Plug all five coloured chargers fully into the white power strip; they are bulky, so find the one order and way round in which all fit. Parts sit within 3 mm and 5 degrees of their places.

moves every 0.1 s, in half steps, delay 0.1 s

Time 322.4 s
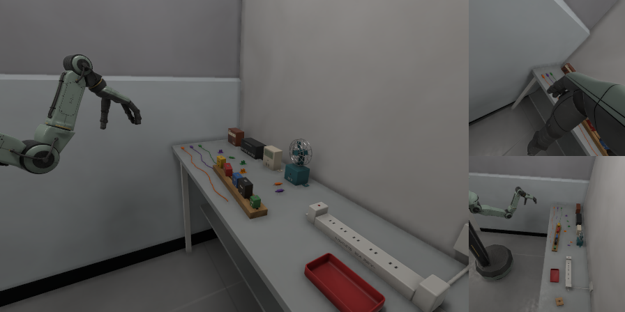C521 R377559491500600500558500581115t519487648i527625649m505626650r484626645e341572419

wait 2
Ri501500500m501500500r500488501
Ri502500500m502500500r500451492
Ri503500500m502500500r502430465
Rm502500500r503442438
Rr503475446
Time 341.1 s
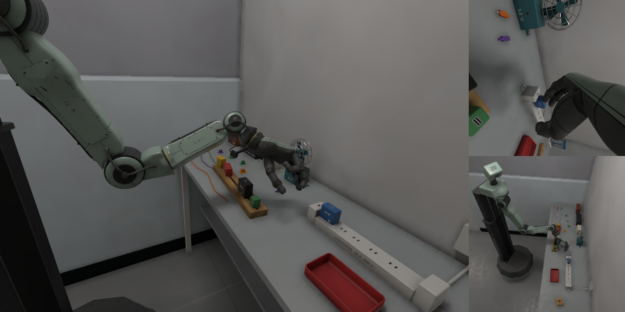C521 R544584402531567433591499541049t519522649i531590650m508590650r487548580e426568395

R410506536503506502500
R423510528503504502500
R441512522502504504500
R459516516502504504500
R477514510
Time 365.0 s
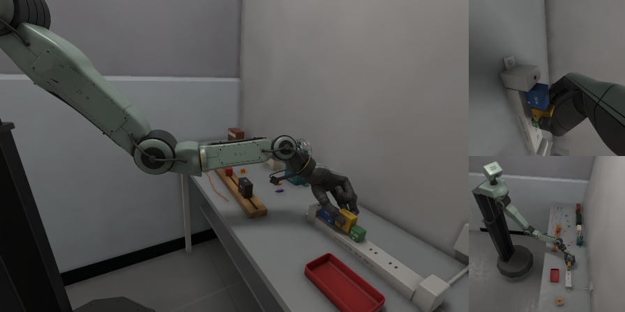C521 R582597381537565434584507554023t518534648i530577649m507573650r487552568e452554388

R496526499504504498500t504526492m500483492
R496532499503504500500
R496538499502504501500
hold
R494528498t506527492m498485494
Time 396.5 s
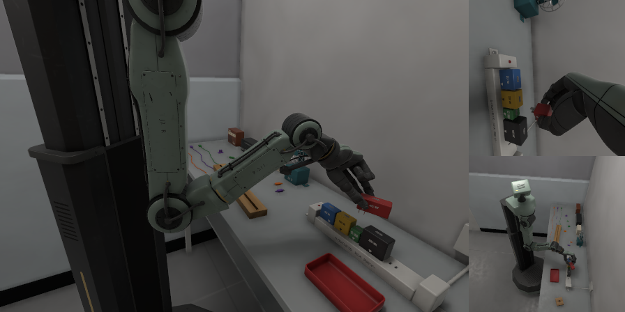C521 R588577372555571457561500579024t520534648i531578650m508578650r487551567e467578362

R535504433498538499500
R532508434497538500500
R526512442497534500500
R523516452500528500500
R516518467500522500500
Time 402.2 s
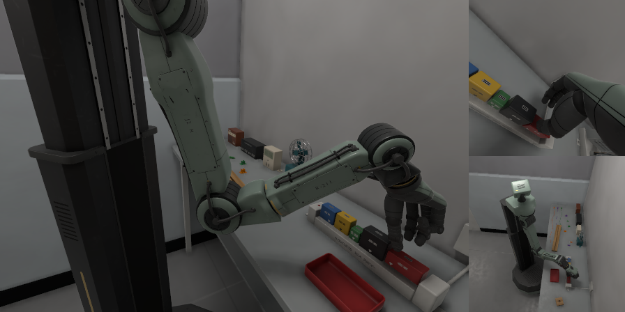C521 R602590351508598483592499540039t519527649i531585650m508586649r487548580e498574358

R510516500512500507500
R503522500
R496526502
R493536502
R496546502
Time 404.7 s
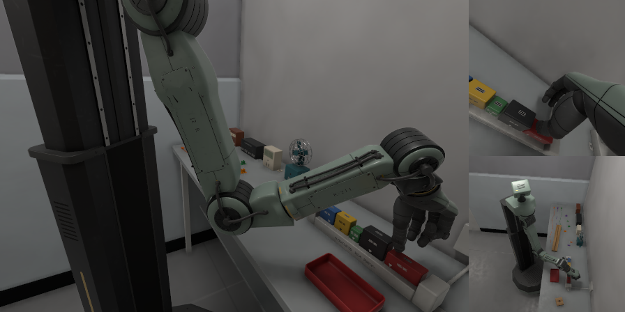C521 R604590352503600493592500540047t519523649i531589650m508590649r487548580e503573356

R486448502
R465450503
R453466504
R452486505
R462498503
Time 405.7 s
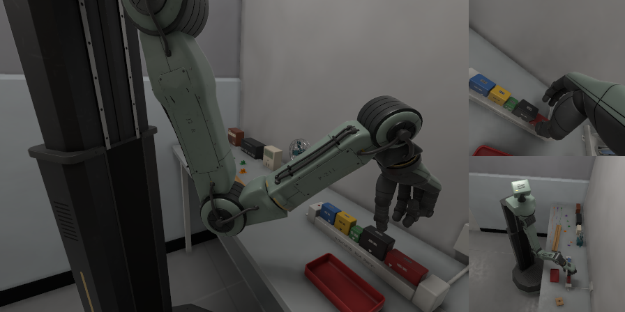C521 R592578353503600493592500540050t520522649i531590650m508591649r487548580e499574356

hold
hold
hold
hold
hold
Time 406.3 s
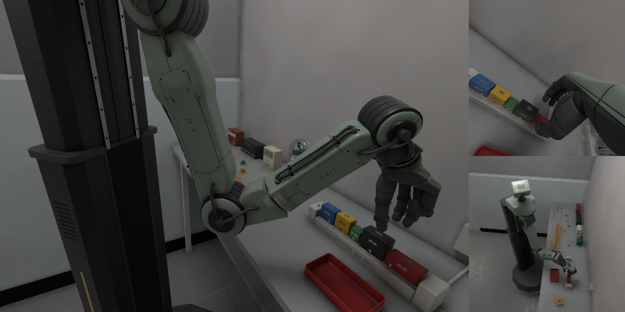C521 R592578353502600493592500540050t520522649i531590650m508591649r487548580e499574356

done
